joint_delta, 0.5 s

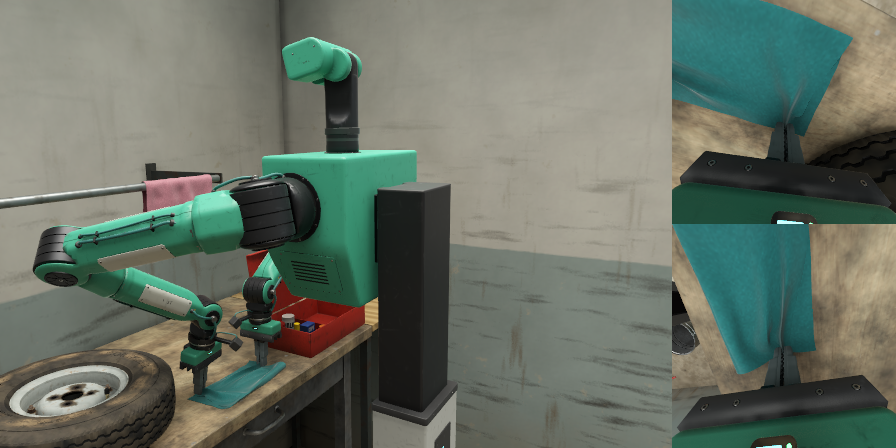R joints 75 26 -122 114 -121 62 5, 392 -91 16, 0 0 -100, 100 7 0, 2. L joints 79 27 -127 114 -129 61 -66, 423 115 17, 14 2 -99, -18 98 0, 2. Torso joints 830. Base. Camera -548 971 656, 53 -83 -17, -84 -54 -2

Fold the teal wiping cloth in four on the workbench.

R502499502488510496487514 L495501497509467515526515 B500500500
